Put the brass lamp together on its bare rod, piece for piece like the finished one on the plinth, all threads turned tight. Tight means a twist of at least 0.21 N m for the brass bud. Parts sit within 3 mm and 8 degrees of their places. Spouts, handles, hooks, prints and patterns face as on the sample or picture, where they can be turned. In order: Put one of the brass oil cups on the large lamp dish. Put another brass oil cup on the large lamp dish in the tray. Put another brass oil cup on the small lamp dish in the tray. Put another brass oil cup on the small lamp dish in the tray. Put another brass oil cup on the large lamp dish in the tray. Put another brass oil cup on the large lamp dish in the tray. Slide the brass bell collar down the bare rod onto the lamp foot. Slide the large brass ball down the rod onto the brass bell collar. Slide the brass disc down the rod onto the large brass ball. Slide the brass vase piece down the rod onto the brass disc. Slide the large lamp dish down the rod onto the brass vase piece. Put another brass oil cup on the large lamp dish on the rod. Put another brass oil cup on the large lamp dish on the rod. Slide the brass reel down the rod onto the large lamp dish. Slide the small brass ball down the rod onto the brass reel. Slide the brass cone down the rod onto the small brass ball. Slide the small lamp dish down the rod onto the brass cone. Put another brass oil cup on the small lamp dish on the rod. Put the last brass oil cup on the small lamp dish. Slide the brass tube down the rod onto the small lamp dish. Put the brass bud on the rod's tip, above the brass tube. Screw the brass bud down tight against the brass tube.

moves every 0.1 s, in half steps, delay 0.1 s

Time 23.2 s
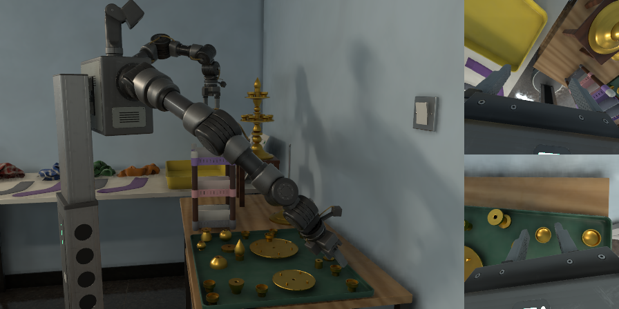C509 R575619526557577530546500411049e488524523 L472524757500600500551500414110e410442760

hold
hold
hold
R501518502
R501534502
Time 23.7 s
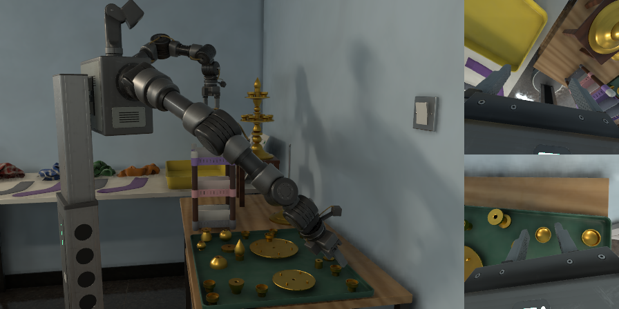C509 R575619526557577530546500411049e488524523 L472524757500600500551500414110e410442760

R501538504
R500530500
R500518500
hold
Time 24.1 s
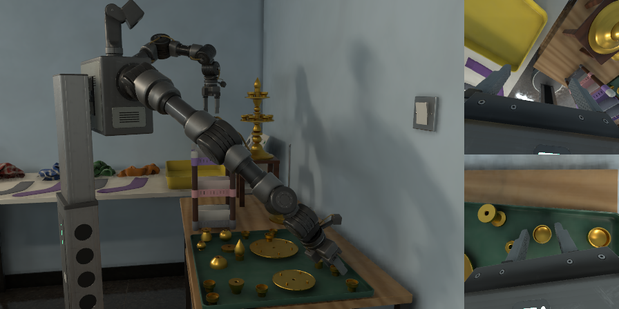C509 R575626527557577530547500412049e488532529 L472524757500600500551500414110e410442760

hold
R500498500500500500460
R500498500500500500460
R500500500500500500460
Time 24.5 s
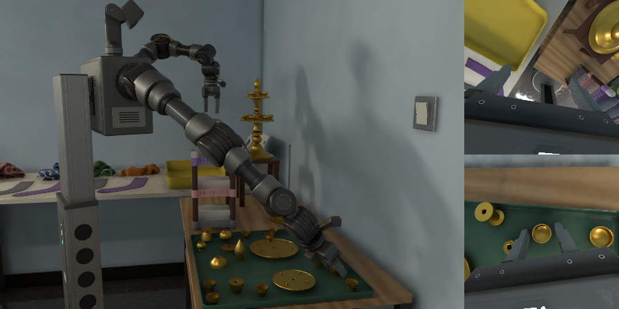C509 R575627526557577530546500411049e489533530 L472524757500600500551500414110e410442760

R500500500500500500461
hold
hold
R499496502
R498474506500498500500
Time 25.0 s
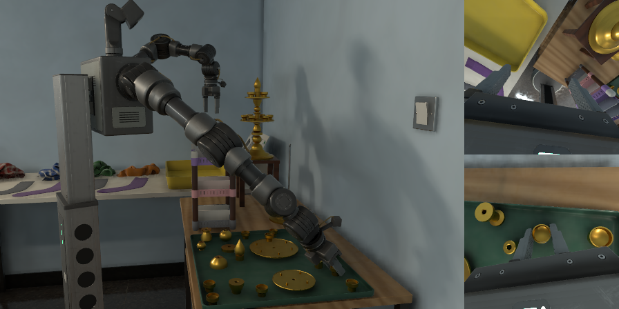C509 R575627526557577530546500411032e489534530 L472524757500600500551500414110e410442760

R494452513500496500500
R480448538500486500500e498424449
R466460565500478500500
R457478589502470501500
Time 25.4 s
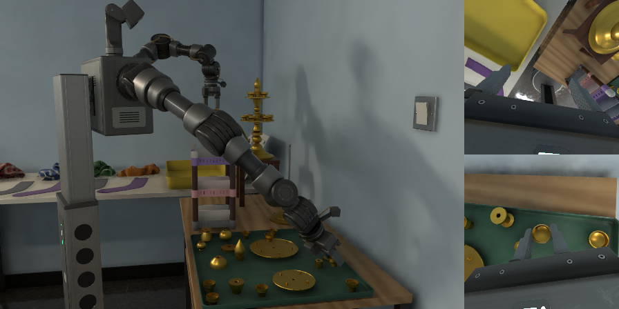C509 R573619530555577532550500414032e488522522 L472524757500600500551500414110e411442760

R450498604502464501500
R447508609500462500500
R443508606500464500500
R440500603502466501500
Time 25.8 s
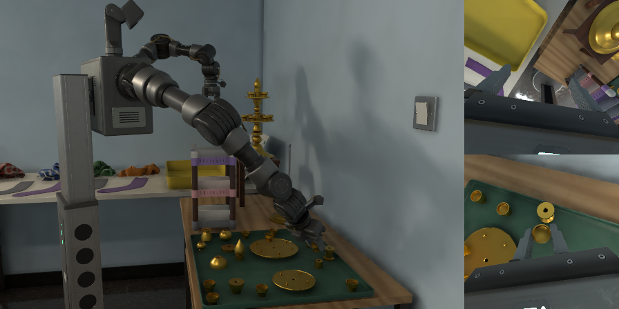C509 R563618551546577544570500428032e488516519 L472524757500600500551500414110e410442760

R439492601502468501500
R441490593500472500500e511486505
R448496585500478500500e508492507
R463512560500484500500e509508513
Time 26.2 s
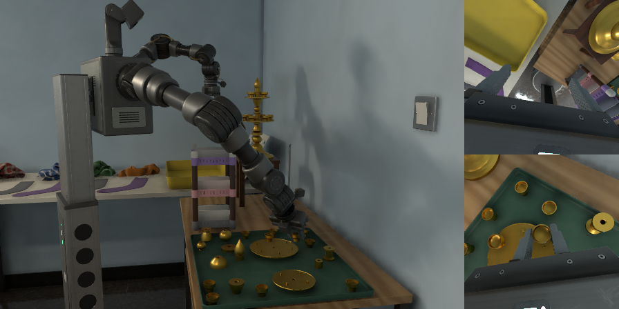C509 R551617572535577554584500446032e489514519 L472524757500600500551500414110e411442760

R478526531
R493518510502496501500
R497508503
R501500498500500500500
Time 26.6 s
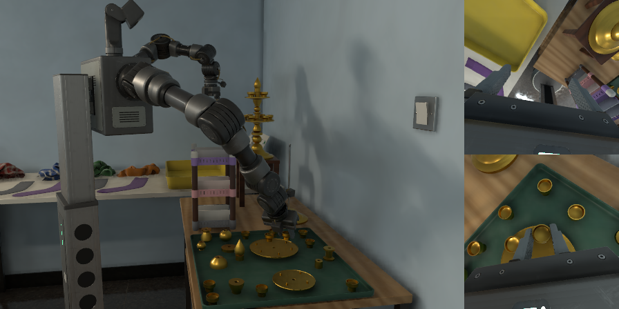C509 R545620581531576557588500452032e490517521 L472524757500600500551500414110e411442760

hold
R500500500
R498506501
R498512501
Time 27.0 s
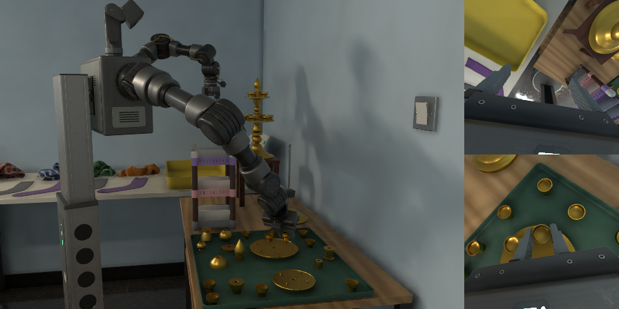C509 R545621581531576557588500452032e490517522 L472524757500600500551500414110e411442760

R498514501
R499514502
hold
hold
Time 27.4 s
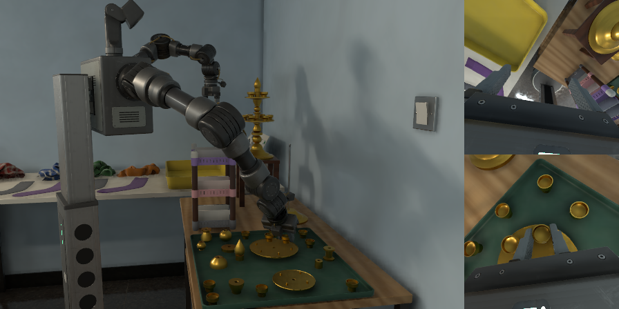C509 R545624581531576557588500453032e490519523 L472524757500600500551500414110e410442760

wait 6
R498498499500500500510
hold
hold
hold
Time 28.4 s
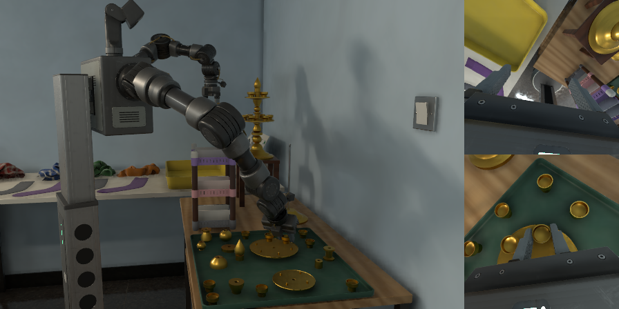C509 R545623581531576557588500452040e490519523 L472524757500600500551500414110e411442760

R498488493
R497468480500502500500
R508454465500510500507
R527450450500522500500
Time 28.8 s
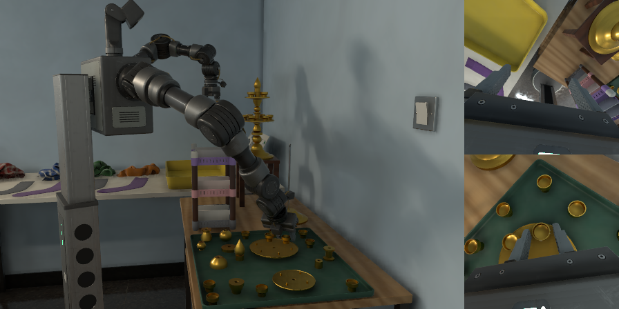C509 R545621579531576556588500452042e489516521 L472524757500600500551500414110e411442760

R548460443500530500500
R561478447500534500500
R567494449500536500500
R568502447500538500500
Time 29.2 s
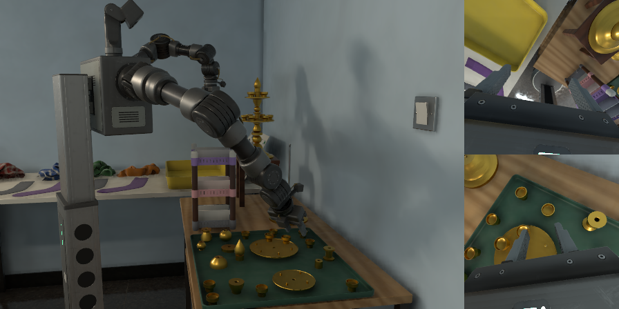C509 R553612568542576549577500436049e487511516 L472524757500600500551500414110e411442760

R565504442500538500500
R559504434500538500500
R552500424500538500500
R546500416498538499500
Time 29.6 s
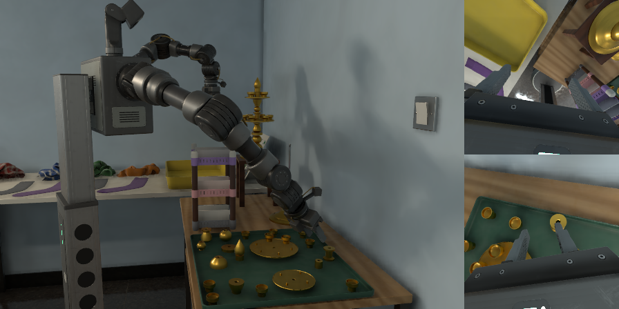C509 R568613555553577536556501417049e488514518 L472524757500600500551500414110e410442760

R540498408498538499500e501504502
R530498405500536500500e501500502
R525494407500538500500
R519494416501538498500
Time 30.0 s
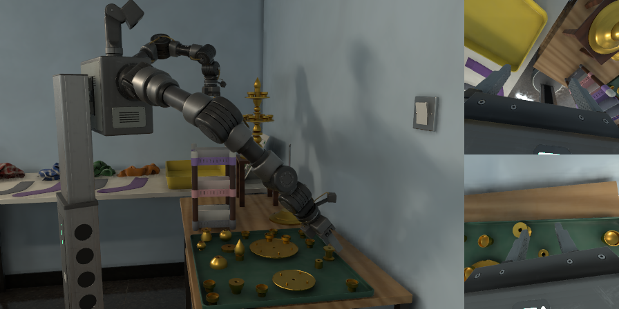C509 R576613536561577520531500405049e489515519 L472524757500600500551500414110e410442760

R513496422498538499500
R508498429498536499500
R508498438500536500500
R506500439500538500500
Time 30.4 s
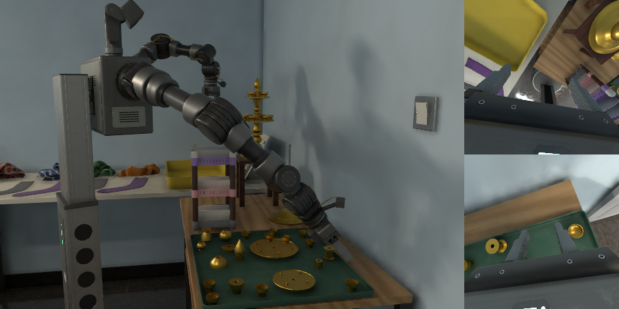C509 R579612519564577503504500400049e488516519 L472524757500600500551500414110e411442760

R502504442500538500500
R500514444498536499500
R501526454498530499500
R502534471500518500500
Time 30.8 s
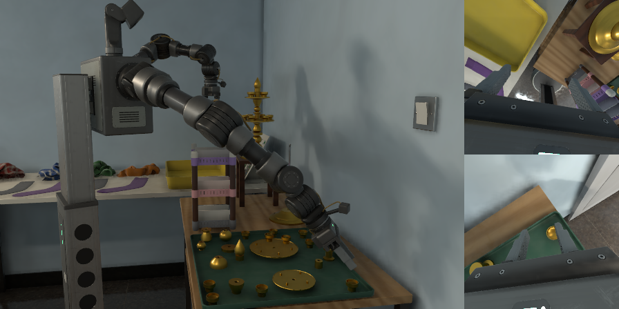C509 R580613507563577485477500403049e489519521 L472524757500600500551500414110e411442760

R500530485500510500500
hold
R498502499
hold
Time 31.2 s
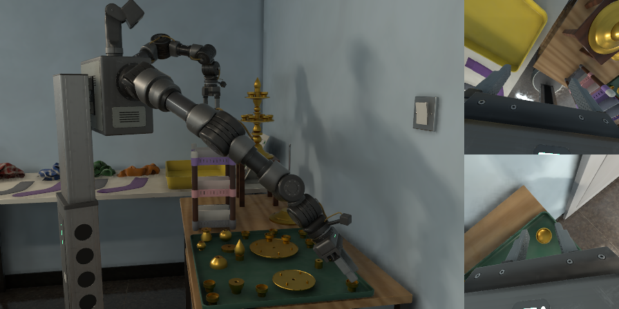C509 R580619503561576479468500405049e490525526 L472524757500600500551500414110e410442760

hold
R500518500
R502536501
R501540504
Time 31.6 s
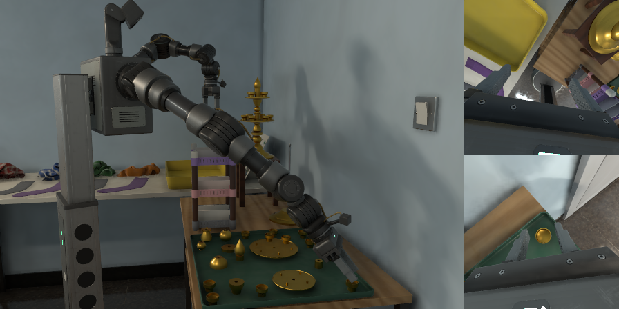C509 R580620502561576479468500405049e490526527 L472524757500600500551500414110e411442760

R501528502
R500516500
R498504499
hold
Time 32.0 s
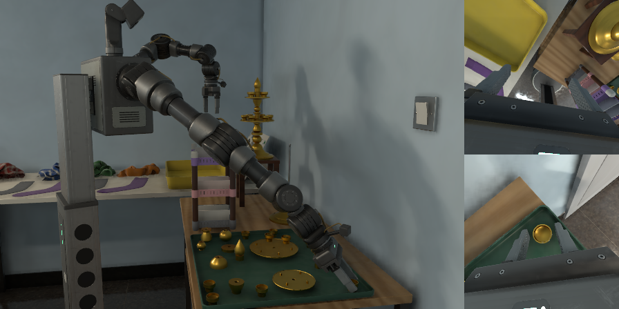C509 R580627503561576479468500405049e491534535 L472524757500600500551500414110e411442760

R500500500500500500460
R499500502500500500460
R499500502500500500460
R500498500500500500460
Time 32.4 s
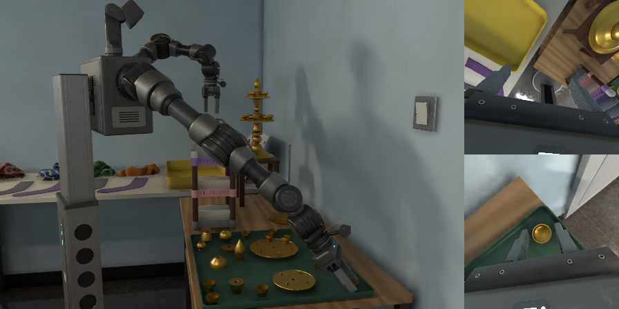C509 R580627503561576479468500405035e491534535 L472524757500600500551500414110e411442760

R500500500500500500470
hold
R500496500
R498478499
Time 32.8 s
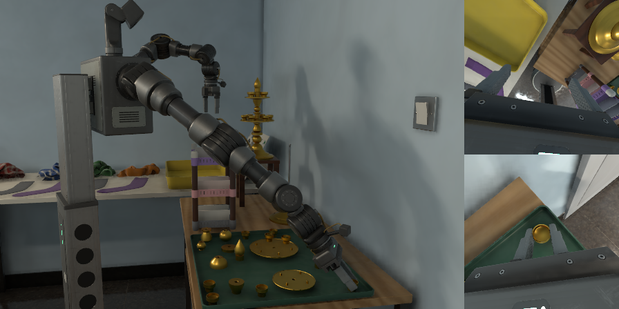C509 R580627503561576479468500405030e491534535 L472524757500600500551500414110e411442760

R496456499500498500500
R487450494500496500500e490434441
R476460495502492501500
R459484498502486501500
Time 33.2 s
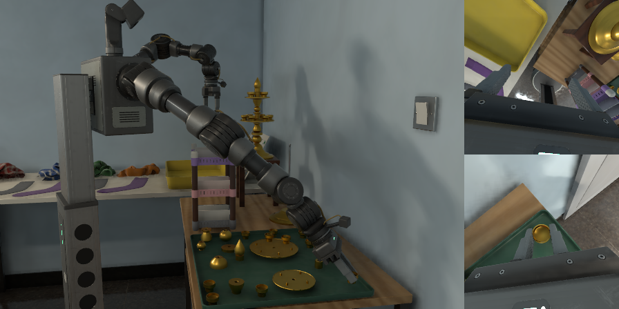C509 R579620502561576480469500405030e490525526 L472524757500600500551500414110e411442760

R443504502500480500500
R424504511500478500500
R408494516500482500500
R409488517500488500500
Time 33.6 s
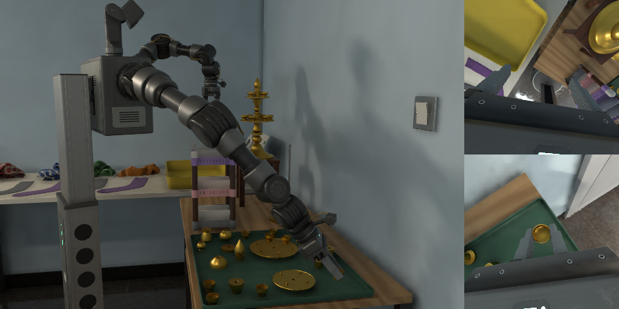C509 R568618503563577488481500402030e483516515 L472524757500600500551500414110e411442760

R423494515500492500500
R451510511
R475526505
R491524502
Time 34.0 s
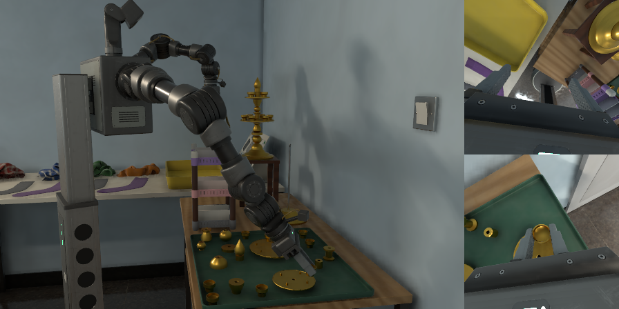C509 R552617506564576492487500401030e478508508 L471524757500600500551500414110e411442760

hold
hold
hold
hold
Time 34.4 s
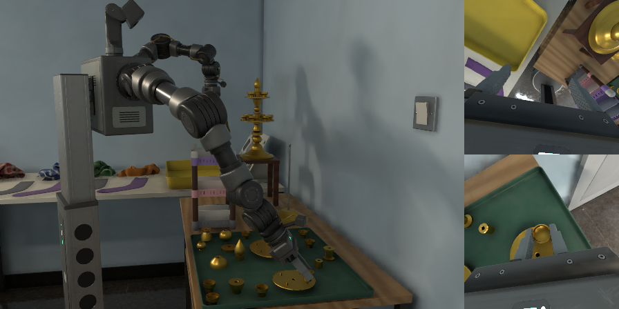C509 R551621506564577492487500401030e478510509 L472524757500600500551500414110e411442760

hold
R502500501
hold
hold
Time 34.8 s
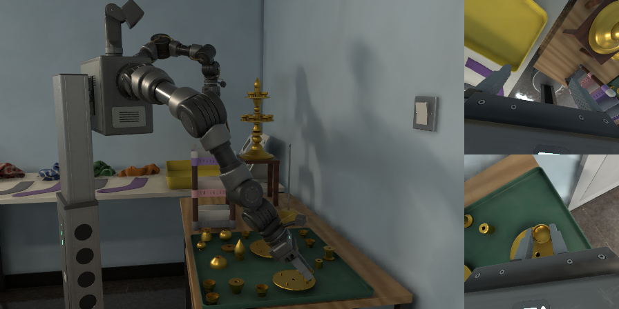C509 R551621506564577492487500401030e478510509 L472524757500600500551500414110e411442760

R500498500
hold
hold
R499506502
R499512502
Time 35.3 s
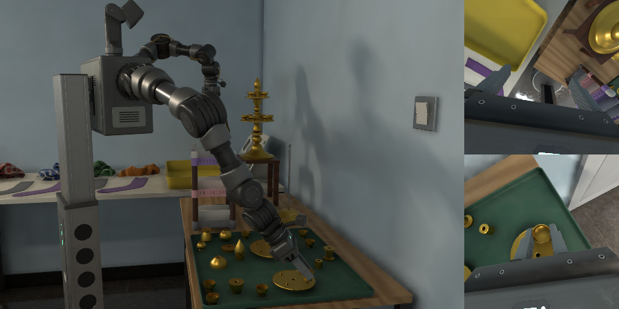C509 R551621506564576492487500401030e478510509 L472524757500600500551500414110e411442760

R499514502
R498514501
hold
hold
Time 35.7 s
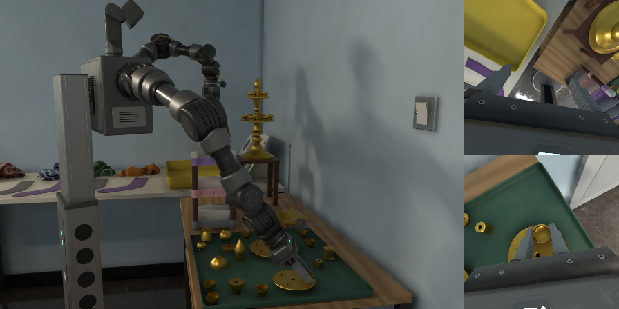C509 R551624507564576492487500401030e478513510 L472524757500600500551500414110e411442760

R500500500
hold
R500500500500500500512
hold
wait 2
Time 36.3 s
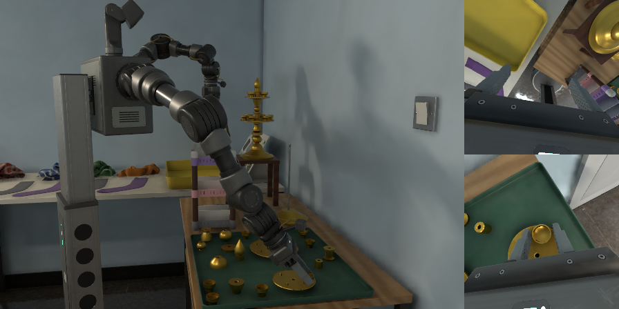C509 R551624506564576492487500401042e478514510 L472524757500600500551500414110e411442760

R496498501
R480488503
R460476501500500500507
R438466496500502500500
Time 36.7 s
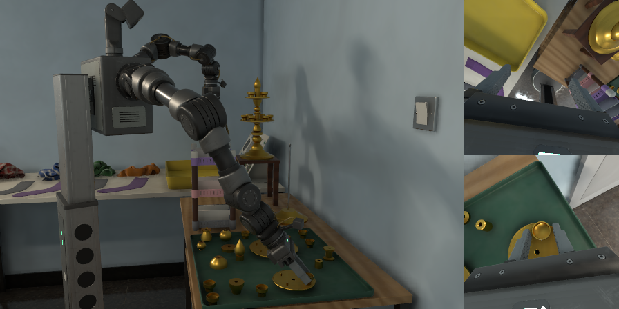C509 R547621507564577492487500401043e477510508 L472524757500600500551500414110e411442760

R426466490500504500500
R427476478500508500500
R432486467502512501500
R436488464502512501500
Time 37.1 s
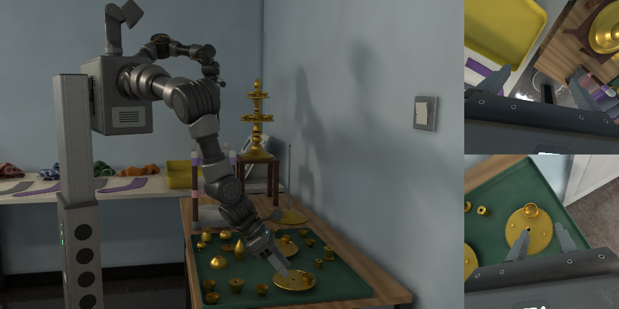C509 R532616503563577488481500402049e474501504 L472524757500600500551500414110e411442760

R432486467500512500500
R443492473500510500500
R459504477500508500500
R479522486500506500500
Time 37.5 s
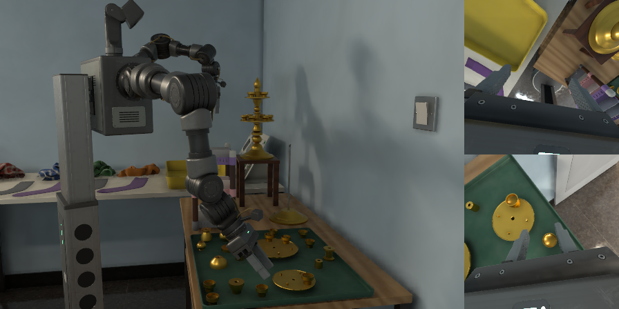C509 R521614497562577484475500403049e472497502 L472524757500600500551500414110e411442760

R490532493
R497524497
R500508500
hold
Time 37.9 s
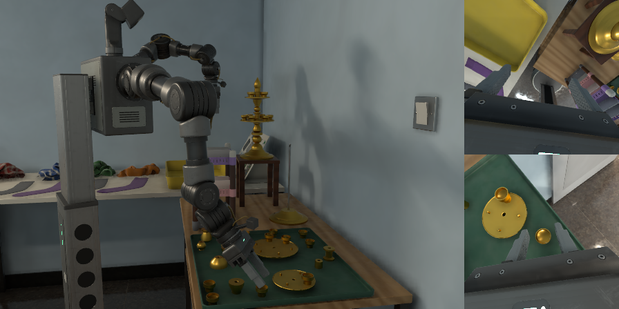C509 R519619495562577483473500404049e472502503 L472524757500600500551500414110e411442760

hold
hold
R499518502
R499536504
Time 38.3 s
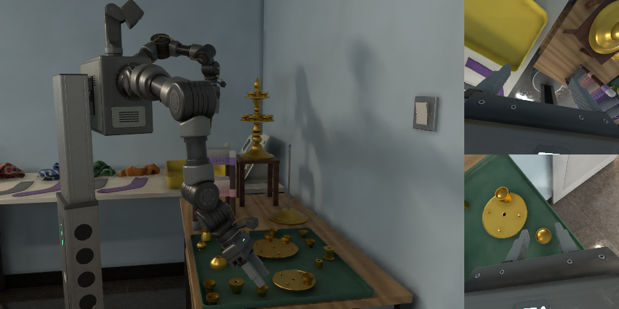C509 R519619496562577483473500404049e472502503 L472524757500600500551500414110e411442760

R499540504
R499528502
R498516499
hold
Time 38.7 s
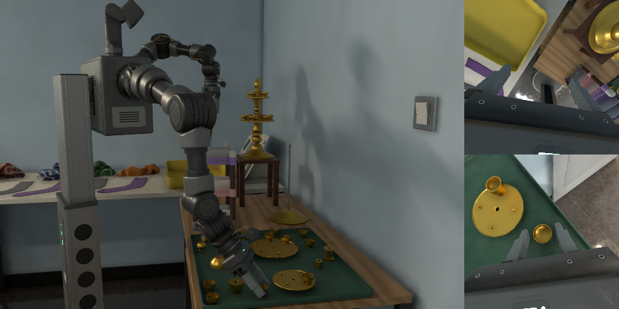C509 R518627496562577483473500404049e472509504 L472524757500600500551500414110e411442760

hold
R499498502500500500460
R500498500500500500460
R500500500500500500460
R500500500
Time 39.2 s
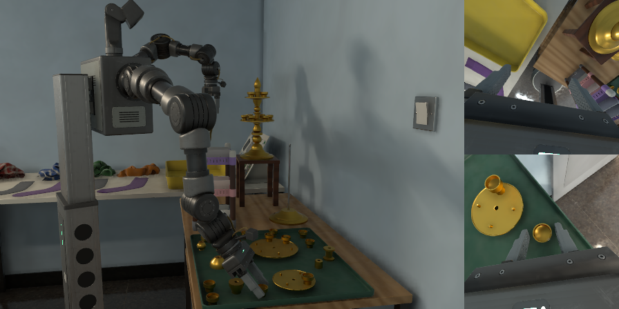C509 R518627496562577483473500404042e472509504 L472524757500600500551500414110e411442760

R500500500500500500465
hold
R500496500
R501474502
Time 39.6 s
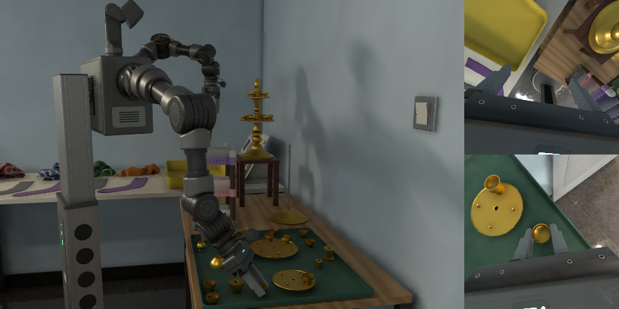C509 R518627496562577483473500404032e472510504 L472524757500600500551500414110e411442760

R506452508
R514450523500496500500
R522464538500492500500
R529486548500490500500
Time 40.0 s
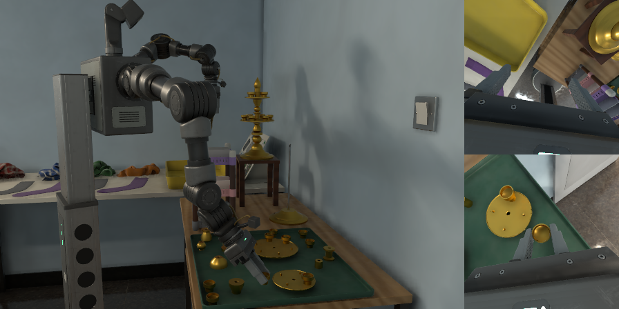C509 R520618499562577484475500403032e472502503 L472524757500600500551500414110e411442760

R535502550501490498500
R533502545501492498500
R530494538500492500500
R534490546500490500500
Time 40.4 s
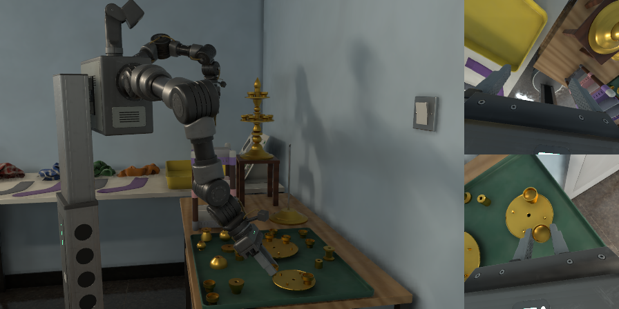C509 R528617510563576488482500402032e474502504 L472524757500600500551500414110e411442760

R537494553500488500500
R527512541500490500500
R514526523
R506522508500498500500
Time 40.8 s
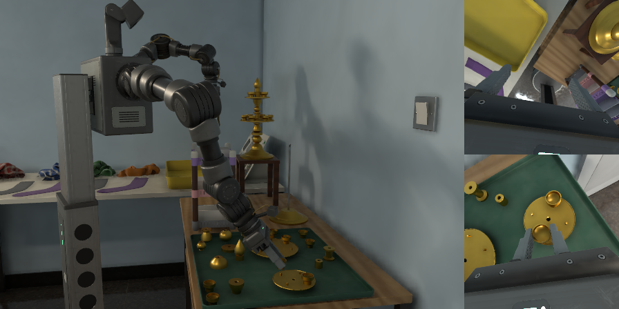C509 R534619518564576492488500401032e475506505 L472524758500600500551500414110e411442760

hold
hold
hold
hold
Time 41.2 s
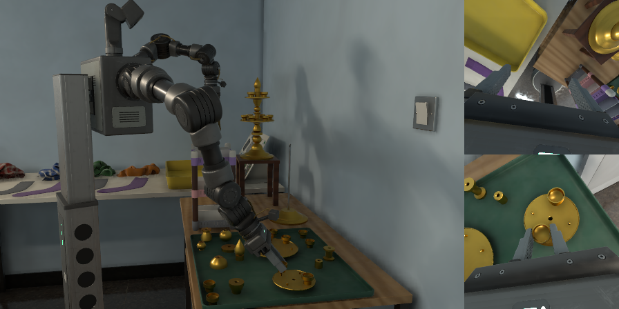C509 R534620518564576493489500401032e475507506 L472524757500600500551500414110e411442760

hold
R498506499e505502504
R496512499e507508506
R498514499
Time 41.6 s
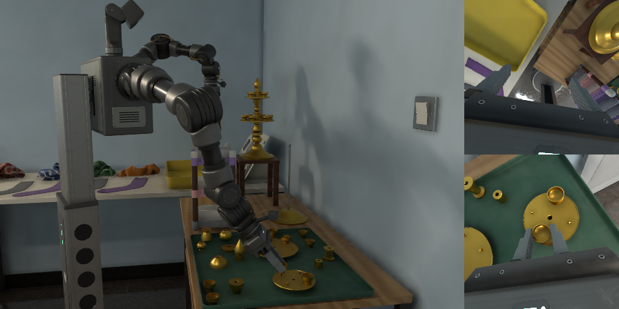C509 R534622518564576493489500401032e476508506 L472524757500600500551500414110e410442760

R498514499
R498510499
hold
hold
